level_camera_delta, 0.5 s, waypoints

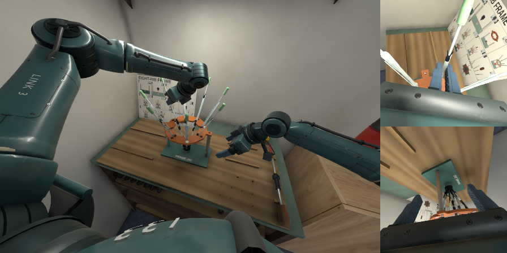R 140 393 343, -48 82 32, -56 0 -83, 95. L -88 278 504, -55 69 47, 66 0 76, 8. Base. Head 19 40. Camera 1328, 0 64 77, 100 0 0

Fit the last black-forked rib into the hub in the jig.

R503498497499497498460 L500507500500500500492 B500500500 E500500
